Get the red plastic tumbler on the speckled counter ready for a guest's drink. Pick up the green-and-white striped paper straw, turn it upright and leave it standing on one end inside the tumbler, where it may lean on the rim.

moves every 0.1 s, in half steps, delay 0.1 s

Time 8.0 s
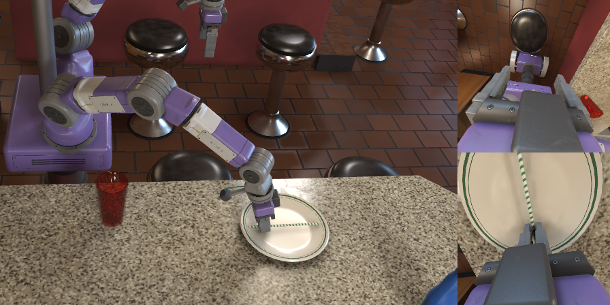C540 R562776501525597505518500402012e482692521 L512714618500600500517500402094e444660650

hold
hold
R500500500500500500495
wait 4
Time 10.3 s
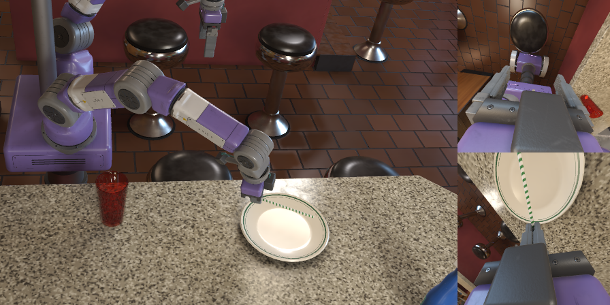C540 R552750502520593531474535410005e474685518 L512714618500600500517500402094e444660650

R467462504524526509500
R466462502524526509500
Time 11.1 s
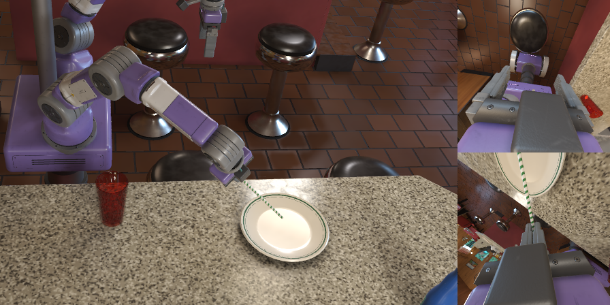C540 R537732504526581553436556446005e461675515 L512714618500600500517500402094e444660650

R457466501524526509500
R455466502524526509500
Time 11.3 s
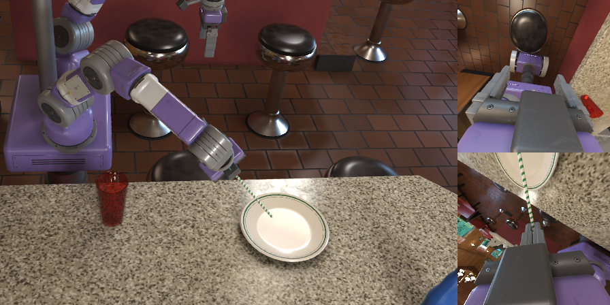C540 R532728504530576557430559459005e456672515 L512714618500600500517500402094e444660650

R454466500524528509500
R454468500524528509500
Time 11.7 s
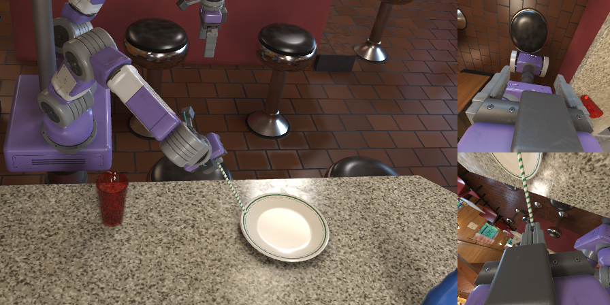C540 R522721504538567563420558486005e446666517 L512714618500600500517500402094e444660650

R452470499524526509500
R452472499524526509500
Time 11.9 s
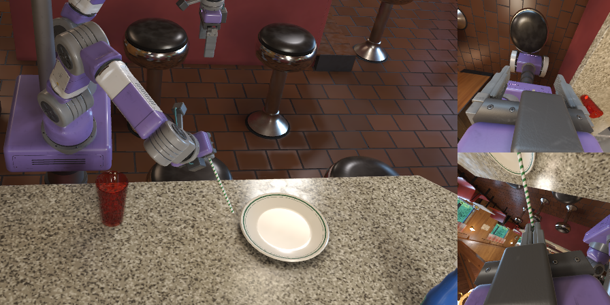C540 R517718504542563565417556499005e442664519 L512714618500600500517500402094e444660650

R451474497524526509500
R449476498523526508500
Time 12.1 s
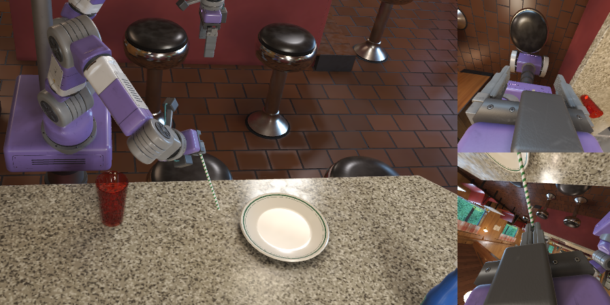C540 R511715504547559566416553513005e437662521 L512714618500600500517500402094e444660650

R449476498523526508500
R449476498524526509500
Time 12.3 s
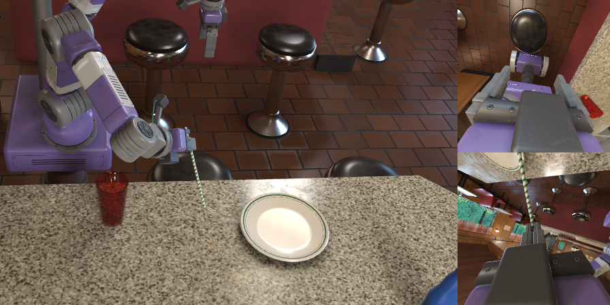C540 R506712504552554566417549526005e433659523 L512714618500600500517500402094e444660650

R449478498524526509500
R448482496524526509500
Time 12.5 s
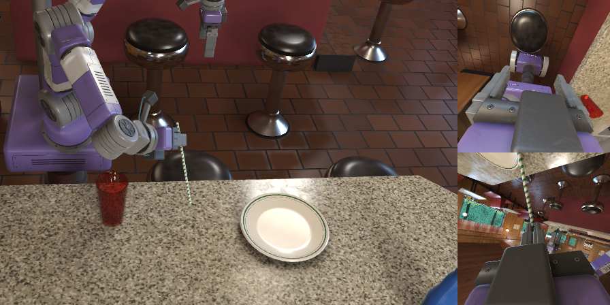C540 R500709504557550565419543539005e429658526 L512714618500600500517500402094e444660650

R448482496524526509500
R448484496524528509500
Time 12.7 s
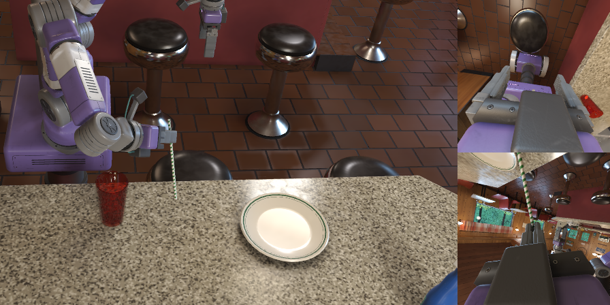C540 R494707503562546563422536551005e425656529 L512714618500600500517500402094e444660650

R446486497524528509500
R446488495524526509500
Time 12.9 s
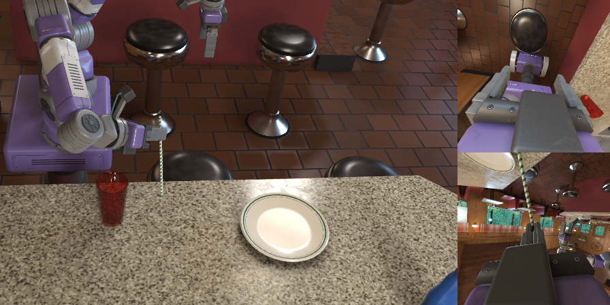C540 R489705503568542560427529562005e421655532 L512714618500600500517500402094e444660650

R447488494523526508500
R447492494523526508500
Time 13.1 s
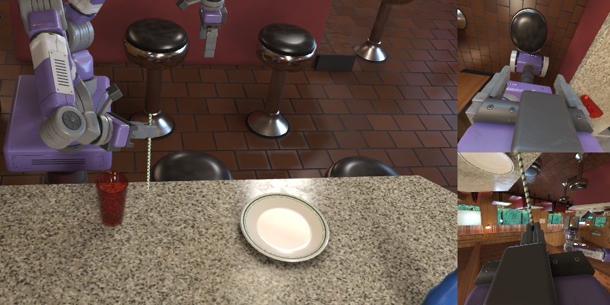C540 R482704503572539557433520571005e418654536 L512714618500600500517500402094e444660650

R446494495524524509500
R446496495518520507500
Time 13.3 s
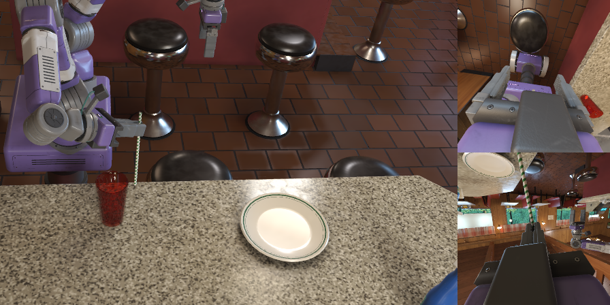C540 R477703502577537552441512580005e415653539 L512714618500600500517500402094e444660650

R448496496511514506500
R460498498506506504500
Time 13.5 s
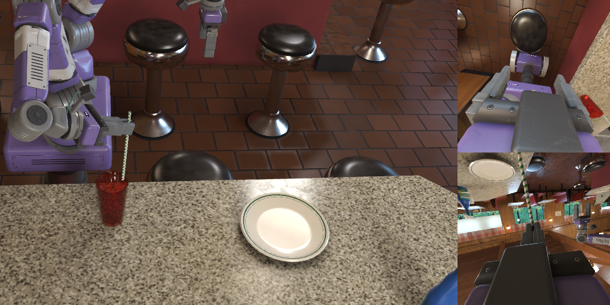C540 R470702501580535548447504585005e414653541 L512714618500600500517500402094e444660650

R476500500503502501500
R490502498
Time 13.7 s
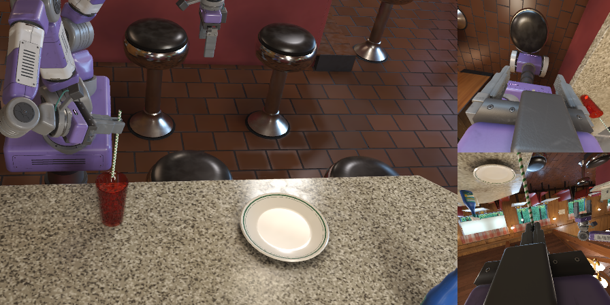C540 R466702501581535547450501586005e413653543 L512714618500600500517500402094e444660650

hold
R500500500
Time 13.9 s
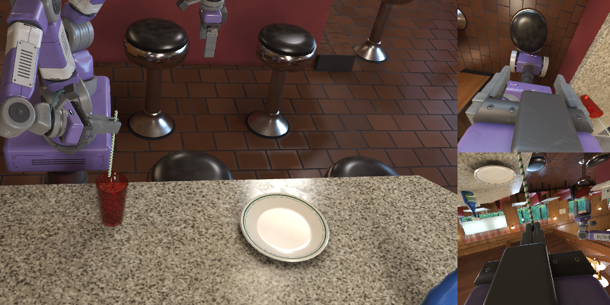C540 R464702501581535547450500587005e413653543 L512714618500600500517500402094e444660650

hold
R501502502
R501518502
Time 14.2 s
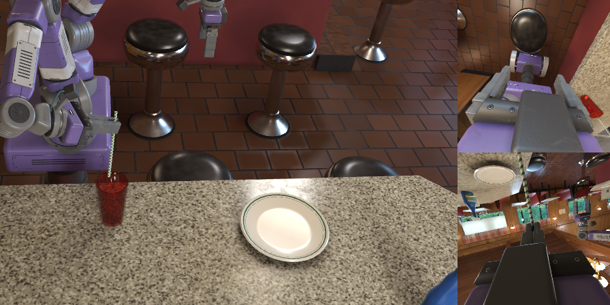C540 R464702501581535547450501587005e413653543 L512714618500600500517500402094e444660650

R503536501499500503500
R505554502498500505500
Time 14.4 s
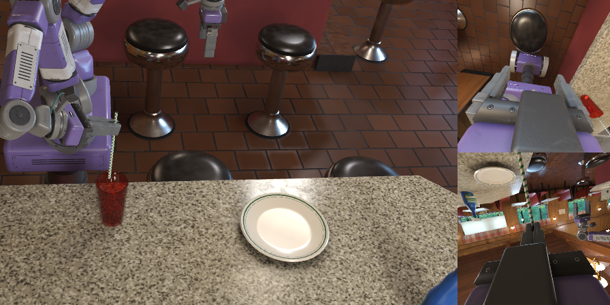C540 R464705501581535547450501587005e413653542 L512714618500600500517500402094e444660650

R506566504496500506500
R506572504
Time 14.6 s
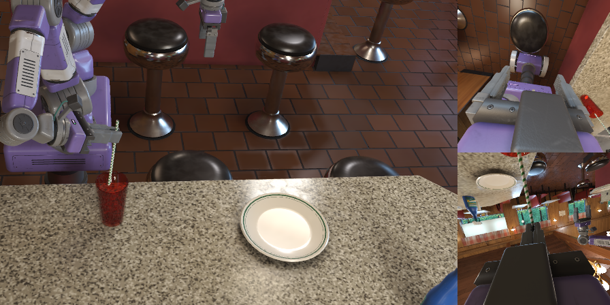C540 R465713502580538546450501587005e415653539 L512714618500600500517500402094e444660650

R506572504497498503500
R506570504498498505500
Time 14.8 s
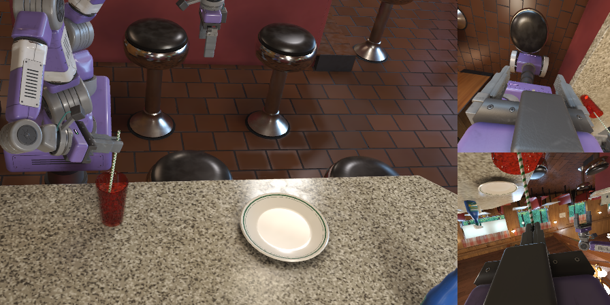C540 R466719502580538546450501586005e416654537 L512714618500600500517500402094e444660650

R506568504498500505500
R505560502
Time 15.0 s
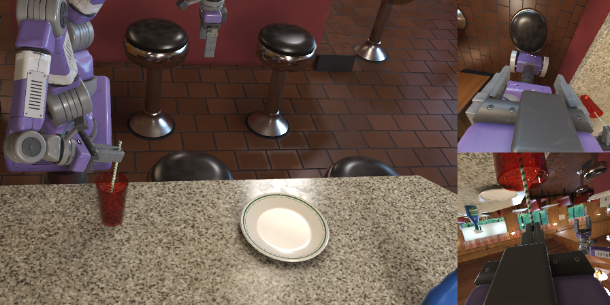C540 R466727503579540547449500586005e418655533 L512714618500600500517500402094e444660650

R503550501
R500540500
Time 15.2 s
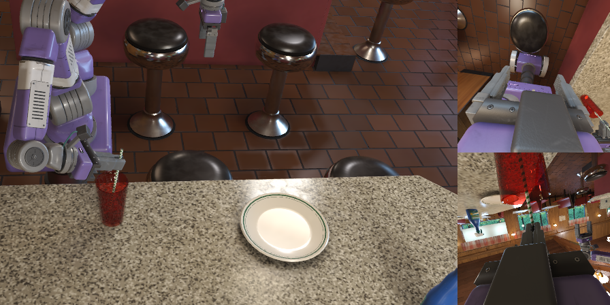C540 R467733503579541546449500586005e421656530 L512714618500600500517500402094e444660650

R500530500
R500518500
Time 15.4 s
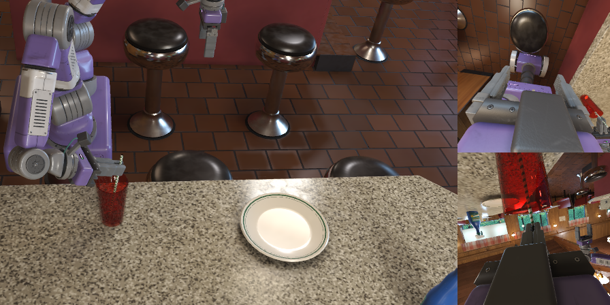C540 R467737503579541546449500586005e424657526 L512714618500600500517500402094e444660650

R501510502
R500506500
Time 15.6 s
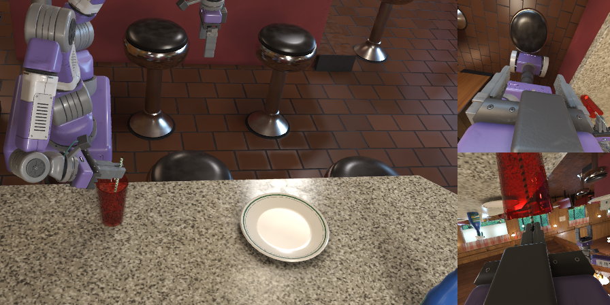C540 R467739503579541546449501586005e425658525 L512714618500600500517500402094e444660650

R500502500
hold
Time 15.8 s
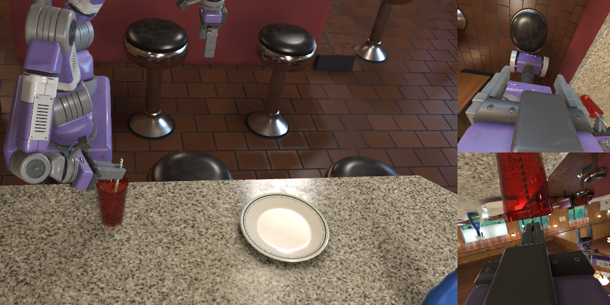C540 R467740503579541546449500586005e425658524 L512714618500600500517500402094e444660650

hold
R500500500500500500525
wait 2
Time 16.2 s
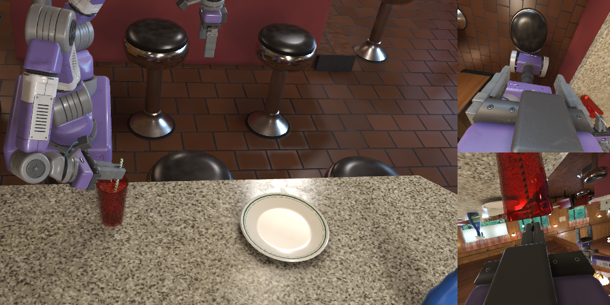C540 R467739503579541546449500586005e425658524 L512714618500600500517500402094e444660650

hold
hold
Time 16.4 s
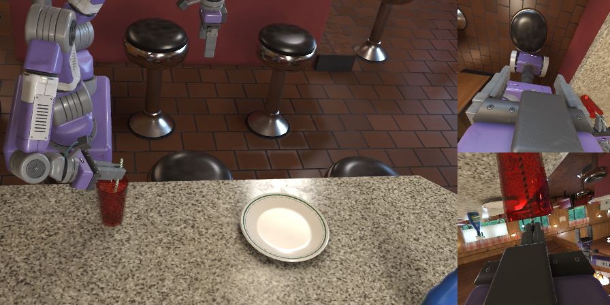C540 R467740503579541546449500586014e425658524 L512714618500600500517500402094e444660650

hold
R500498500500500500540
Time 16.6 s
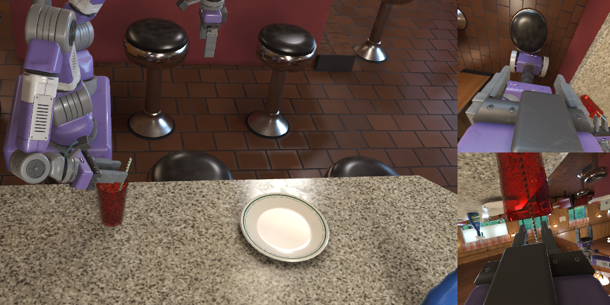C540 R467739503579541546449500586030e425658524 L512714618500600500517500402094e444660650

R489492494500500500540
R476486484500500500540
